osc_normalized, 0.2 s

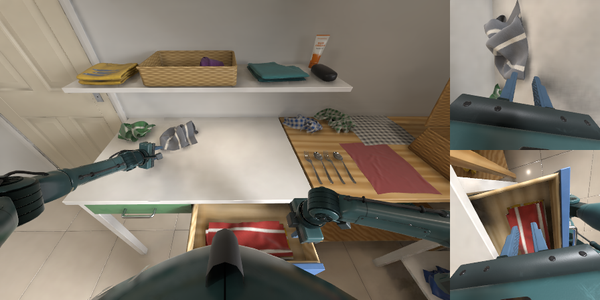R 319 -227 854, 10 0 -99, -99 -1 -10, 24. L 690 327 855, 82 -18 -54, -52 15 -84, 31. Base. Head 0 43. Camera 112 0 1404, 73 0 -68, 0 -100 0

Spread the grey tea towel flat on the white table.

[0.000, 0.000, 0.000, 0.000, 0.000, 0.000, 0.56, -0.004, -0.072, 0.028, 0.181, -0.028, -0.065, 0.39, 0.000, 0.000, 0.000, 0.000, 0.000]
